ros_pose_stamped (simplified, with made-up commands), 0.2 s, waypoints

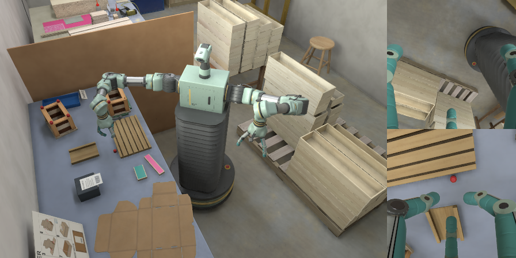R 391 -493 174, -6 2 -100, 100 -3 -6, 41, tips 0 -28 147, 24 14 146, -25 14 147. L 381 354 320, 0 0 -100, 24 -97 0, 142, tips 0 82 147, 71 -41 147, -71 -41 147. Base. Camera 1419 308 1444, -67 -18 -72, -26 97 0
right_pose: {position: {x: 0.3908, y: -0.4925, z: 0.1739}, orientation: {x: -0.719, y: -0.694, z: 0.015, w: 0.030}}
right_gripper: {position: 0.0405}
right_thumb: {thumb_x: 0.0000, thumb_y: -0.0281, thumb_z: 0.1468}
right_index: {index_x: 0.0244, index_y: 0.0142, index_z: 0.1463}
right_middle: {middle_x: -0.0247, middle_y: 0.0141, middle_z: 0.1467}
left_pose: {position: {x: 0.3813, y: 0.3536, z: 0.3198}, orientation: {x: 0.992, y: 0.123, z: -0.001, w: 0.001}}
left_gripper: {position: 0.1421}
left_thumb: {thumb_x: 0.0000, thumb_y: 0.0820, thumb_z: 0.1466}
left_index: {index_x: 0.0711, index_y: -0.0410, index_z: 0.1465}
left_middle: {middle_x: -0.0711, middle_y: -0.0410, middle_z: 0.1465}
base: {forward: 0.0000, left: 0.0000, turn_left: 0.000}

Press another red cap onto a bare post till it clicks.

right_pose: {position: {x: 0.3898, y: -0.4923, z: 0.1422}, orientation: {x: -0.752, y: -0.651, z: 0.044, w: 0.097}}
right_thumb: {thumb_x: 0.0000, thumb_y: -0.0289, thumb_z: 0.1462}
right_index: {index_x: 0.0243, index_y: 0.0142, index_z: 0.1463}
right_middle: {middle_x: -0.0246, middle_y: 0.0141, middle_z: 0.1467}
left_pose: {position: {x: 0.3815, y: 0.3534, z: 0.3198}, orientation: {x: 0.992, y: 0.122, z: -0.002, w: 0.001}}
base: {forward: 0.0001, left: 0.0001, turn_left: 0.000}
